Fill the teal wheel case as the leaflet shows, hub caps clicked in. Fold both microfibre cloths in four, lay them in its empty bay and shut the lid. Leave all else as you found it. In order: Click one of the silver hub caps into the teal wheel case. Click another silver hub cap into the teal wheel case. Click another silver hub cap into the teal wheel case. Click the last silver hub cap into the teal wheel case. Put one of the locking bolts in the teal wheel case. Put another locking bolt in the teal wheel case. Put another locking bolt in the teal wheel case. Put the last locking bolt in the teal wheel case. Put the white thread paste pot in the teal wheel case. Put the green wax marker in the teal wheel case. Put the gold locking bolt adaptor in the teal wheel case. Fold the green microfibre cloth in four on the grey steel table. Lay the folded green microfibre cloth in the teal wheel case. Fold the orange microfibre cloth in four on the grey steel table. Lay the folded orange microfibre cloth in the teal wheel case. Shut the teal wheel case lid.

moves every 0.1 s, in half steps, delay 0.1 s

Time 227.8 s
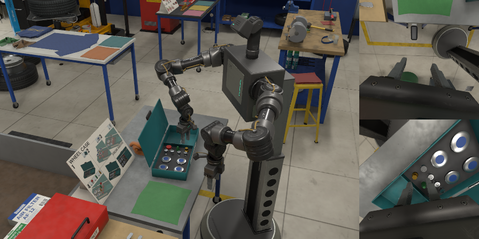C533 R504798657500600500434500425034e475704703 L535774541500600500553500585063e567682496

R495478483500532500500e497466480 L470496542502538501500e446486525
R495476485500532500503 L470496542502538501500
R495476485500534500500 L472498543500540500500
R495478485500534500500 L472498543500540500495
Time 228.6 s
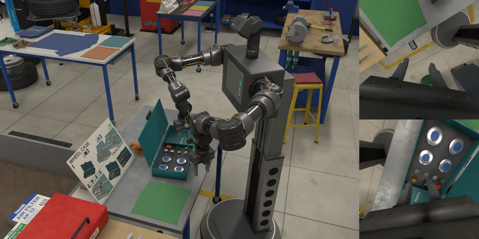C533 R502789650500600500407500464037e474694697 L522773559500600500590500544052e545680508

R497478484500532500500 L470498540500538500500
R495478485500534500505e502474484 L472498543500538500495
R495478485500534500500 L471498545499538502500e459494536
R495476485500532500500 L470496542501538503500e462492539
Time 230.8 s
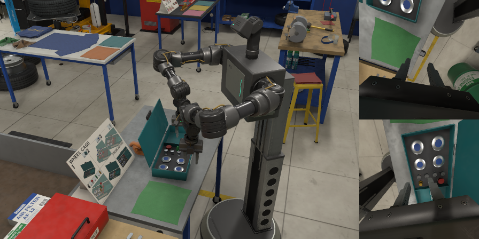C533 R500778639500600500401500512045e473683686 L512772575500600500599500487044e532679522

R502500496 L502500496 B500500553
B500500559
L503500499 B500500565
B500500570
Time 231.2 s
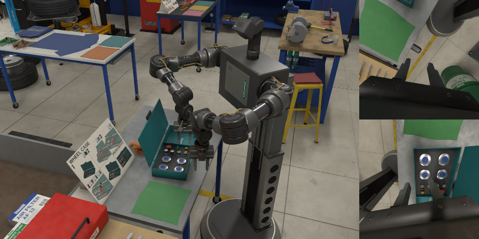C533 R504778623500600500400500497045e470683666 L525772562500600500600500502044e553679513

B500500575
R503498500 B500500579
B500500582
B500500583
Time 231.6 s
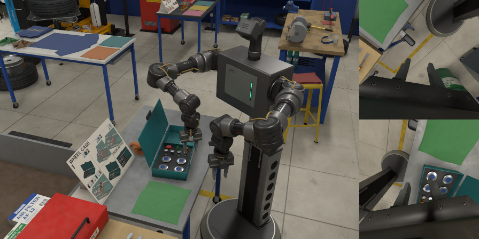C533 R512778603500600500403500475045e470683637 L547772547500600500597500524044e585679506

L501498501 B500500583
L501498502 B500500583
B500500581
R500500500 B500500578
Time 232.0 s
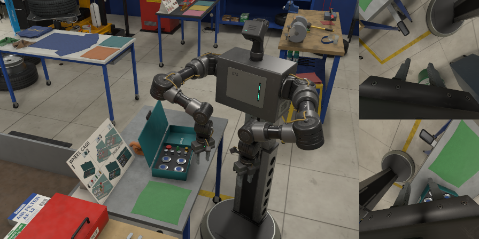C533 R525778585500600500411500455045e478683606 L571772538500600500590500544044e621679507

B500500574
B500500569
B500500563
B500500557
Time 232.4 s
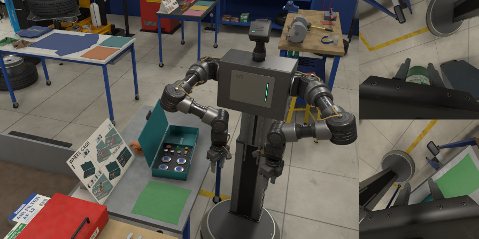C533 R545778568500600500425500434045e492683580 L601772534499600500576500565044e653679515

B500500549
R497500503 L496500501 B500500541
B501500533
B501500524
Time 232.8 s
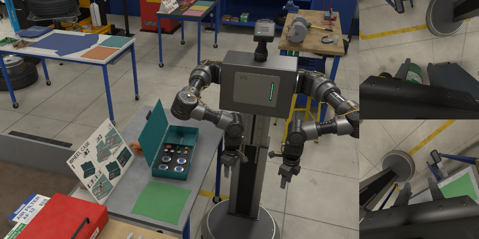C533 R558778561500600500435500424045e504683565 L618772536499600500565500576044e673679524

B500500515
R496500501 B501500505
L496498501 B508500501
B520500499
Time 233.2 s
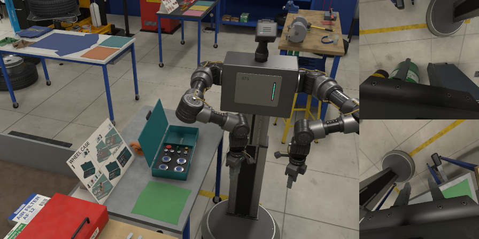C533 R563778559500600500439500421045e508683560 L624772537499600500561500579044e679679528

L497502494 B533500500
R498504488 B544500500
B553500500
B559500500
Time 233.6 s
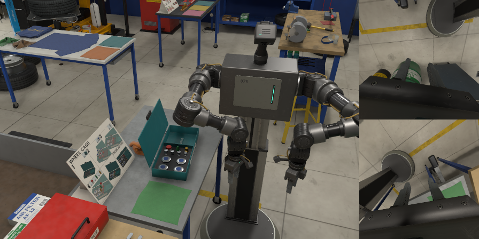C533 R559778548500600500439500421045e505683548 L621771525499600499561501579044e676679515

B561500500
B559500500
B554500500
B546500500
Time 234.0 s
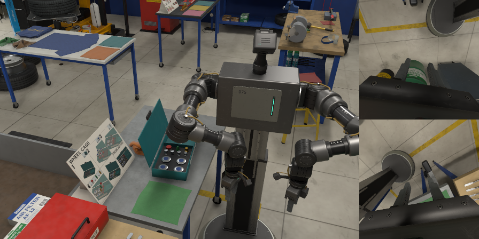C533 R553778522500600500439500421045e499683523 L614772499500600500561500579044e670679491

B535500500
B524500500
hold
B502500496
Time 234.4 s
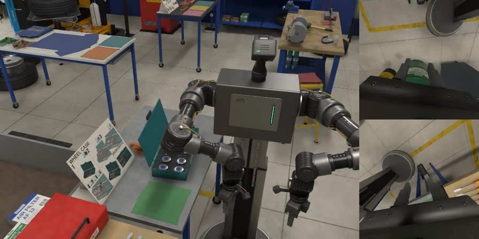C533 R549779506500600501439501421045e495683508 L611772483500600501561500579044e666679475

B499500488
B500500478
B500500469
L493502495 B500500461
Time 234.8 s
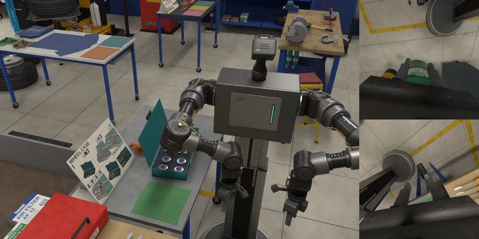C533 R547778508500600500437500423045e492683510 L608771484499600500564501577044e662679473

R496502499 B500500453
B500500447
B500500440
R499498504500502500500 B499500435
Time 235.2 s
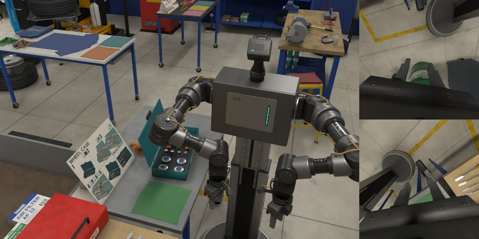C533 R534778514500600500427500432045e481683524 L591772481499600500573500568044e644679464

R498500501 B500500428
L497500499 B500500424
L497500499499502498500 B500500420
B500500419
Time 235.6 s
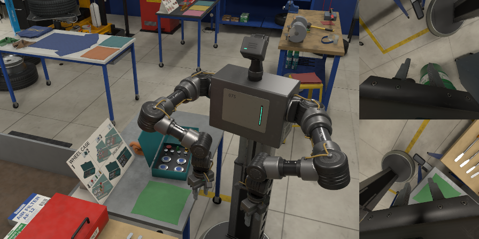C533 R518778527500600500414500449045e467683548 L566772483499600500586500551044e614679455

B500500416
B500500416
B500500415
B500500417
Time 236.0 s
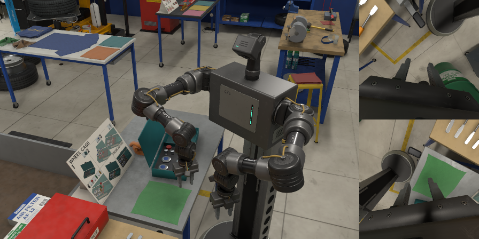C533 R502778546500600500404500472045e458683578 L538772492500600500596500528044e578679453

B500500419
B500500422
B500500425
B500500431
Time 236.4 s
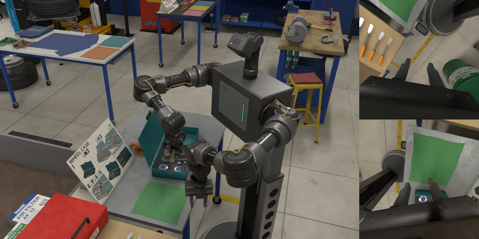C533 R491778568500600500400500495045e456683610 L514772507500600500600500504044e543679460

B500500436
B500500444
B500500449
B500500458
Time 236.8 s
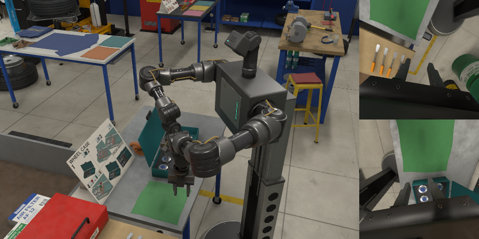C533 R487778587500600500401500514045e461683635 L498772523500600500599500485044e517679471

B500500465
R501500498 L503500499 B500500475
B500500483
R501498496 L503500497502498501500 B500500492
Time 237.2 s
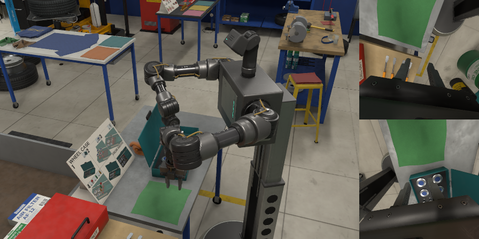C533 R486778598500600500403500525045e465683648 L490772533500600500597500475044e503679479

hold
hold
hold
hold
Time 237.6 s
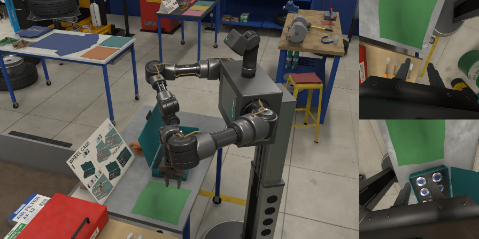C533 R486778599500600500404500526045e466683650 L489772534500600500597500474044e502679480

R492508500 L483510508
R480518497500500500497 L467522514
R470528494500502500500 L447536519500502500500
R463534492 L434544522500502500497
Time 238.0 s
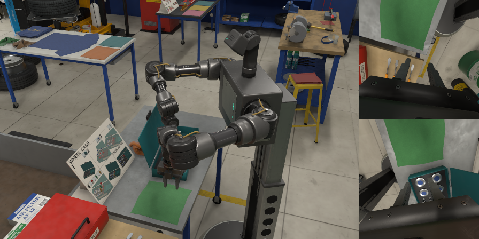C533 R485780599500600500404500526043e466684650 L486774535500600500597500474044e501681482

R459538491 L429548527500502500500
R459536491 L429546527
R463536492499502502500 L431548527499502502500
R463536492 L431548527
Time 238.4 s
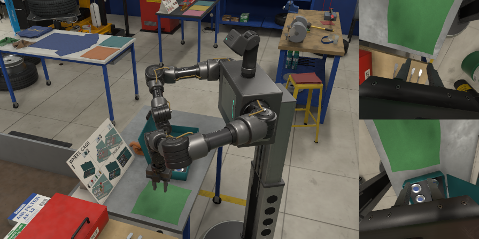C533 R476787597501600500404500527042e466690649 L472783540501600501596499473041e495687491

R465538491 L431548527499502502500
R465538493500502500497 L431550525
R464542495498502499497 L433556526499502502500e480534573
R464548495 L440560523
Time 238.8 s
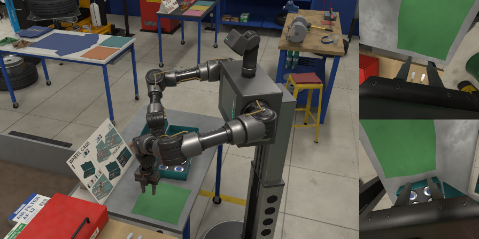C533 R469795595500600501404500528042e467695647 L458794546501600500596500472041e491695504

R464562497 L449568521
R465574499 L458574518
R470576502 L468576512
R478570505 L477572510
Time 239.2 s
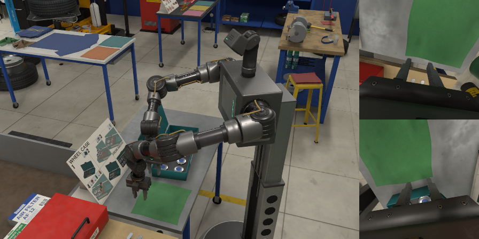C533 R461808595501600500404501529039e468704644 L447807550501600500596499471041e489705520

R484558504 L485558508
R491540504 L490540506
R495520503 L493520502
hold
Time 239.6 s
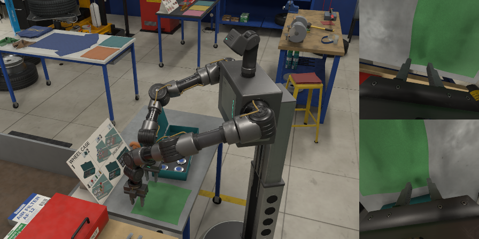C533 R458820595501600500404501529039e471712642 L443820552500600500596500471041e490716531

R501500498 L500500500
hold
hold
hold
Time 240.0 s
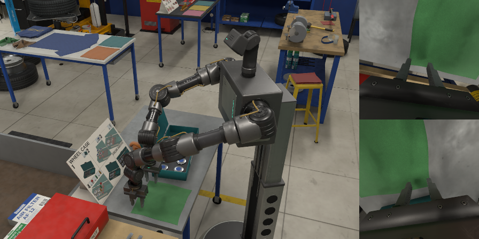C533 R457821595500600500404500529039e471713641 L443821552500600500596500471041e491717533

R500504500 L500504500
R500510500 L500510500
R502516501502500501500 L500516500
R500518500 L500520500
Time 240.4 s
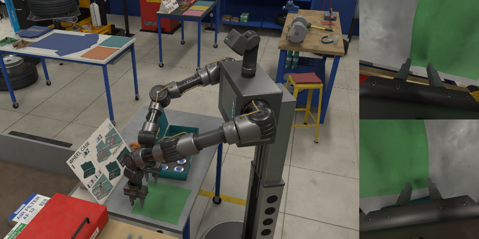C533 R457822595500600500404500529039e472714641 L443822552500600500596500471041e491717533

R500520500 L500522500
R499520502 L500522500
R501518502 L500518500
R500510500499502502500 L499510502500502500500
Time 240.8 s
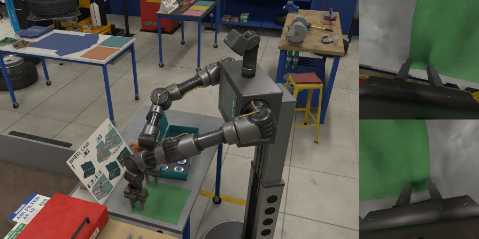C533 R457826595500600500404500529039e473717639 L443827551500600500596500471041e493722538

L500504500
hold
hold
R500502500
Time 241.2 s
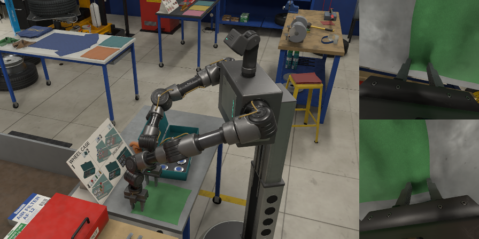C533 R457827595499600500404499530039e474718639 L443827552500600500595500470041e494723540

L500502500
R502504501 L500504500
R500506500 L502506501
R500506500 L500506500
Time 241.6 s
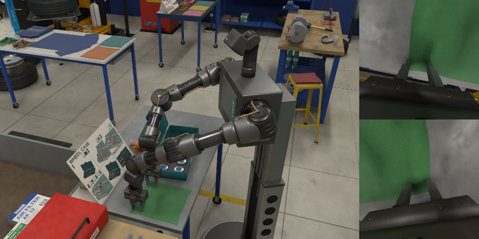C533 R457828595499600500404499530039e474718639 L443828552500600500595500470041e494724540

R500504500 L500506500
R502504501 L500506500
R502506501 L500506500
R500506500 L502508501500500500497
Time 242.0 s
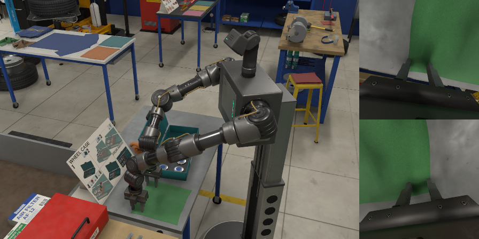C533 R457829596499600500405499530039e474719639 L442829552500600500595500470041e495726542

hold
L500506500
hold
R500506500501500498496 L500508500501500498497
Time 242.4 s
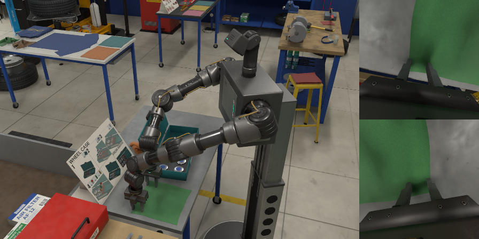C533 R458829596499600500405499530039e474719639 L442829552500600500595500470038e495726543

hold
L502506499
hold
hold
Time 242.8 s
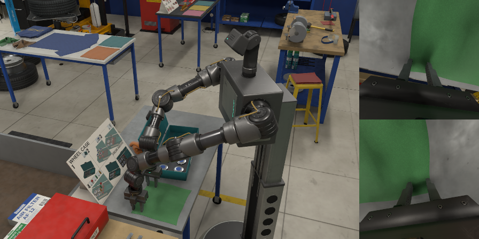C533 R458829595500600500405500530035e475719638 L442829552500600500596500470035e496727545

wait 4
R500504500
hold
R498506499
L502504499
hold
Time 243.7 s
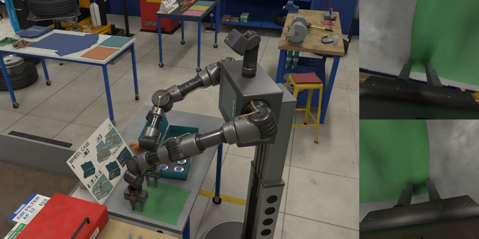C533 R458829595500600500405500530035e474719638 L442829552500600500596500470035e496727544

L502506499
hold
R500504500
hold
R498506499
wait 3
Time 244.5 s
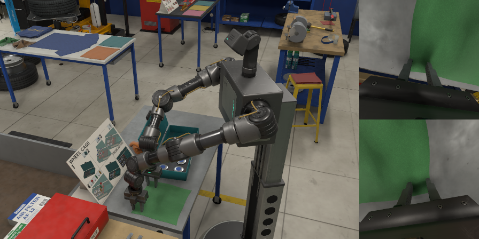C533 R458829595500600500405500530035e475719638 L442829552500600500595500470035e496726544

hold
hold
hold
R500504500
hold
R498506499
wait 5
R500504500 L502508499
hold
R498506499 L502506499
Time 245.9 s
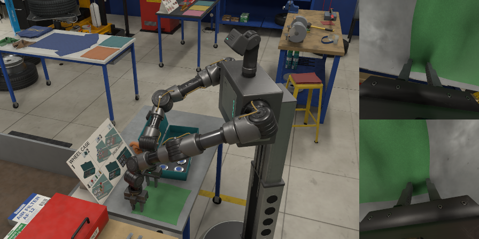C533 R458829595500600500405500530035e475719638 L442829552500600500596500470035e496727544

hold
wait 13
R500504500500500500495 L502508499500500500495
hold
R498506499 L502506499
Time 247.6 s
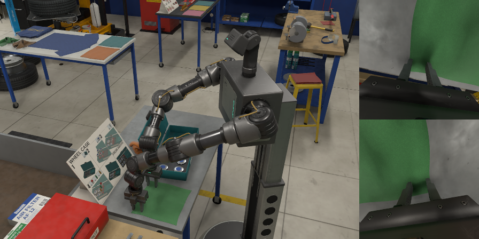C533 R458829595500600500405499530035e474719638 L442829552500600500596500470030e496726544

hold
hold
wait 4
L502508501
hold
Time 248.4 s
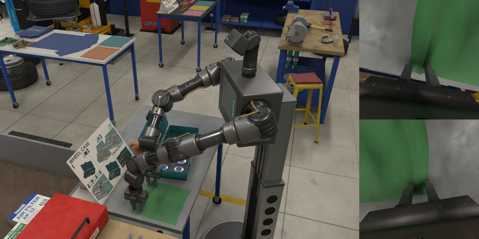C533 R458829595500600500405500530030e475719638 L442829552500600500596500470030e495726543

hold
hold
L502506499
hold
hold
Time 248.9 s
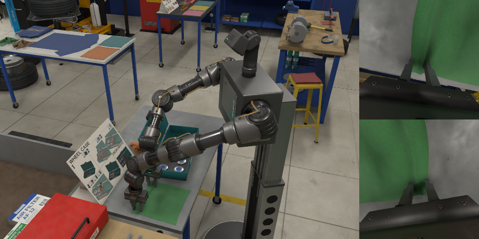C533 R458829595500600500405500530030e475719638 L442829552500600500596500470030e495726543

hold
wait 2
L502508501
hold
hold
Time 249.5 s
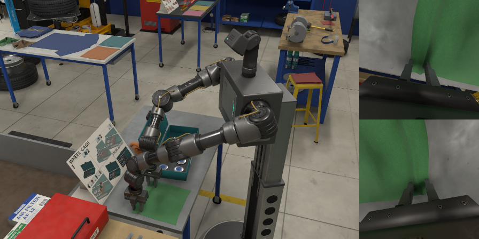C533 R458829595500600500405500530030e475719638 L442829552500600500596500470030e495726543

L502506501
hold
hold
hold
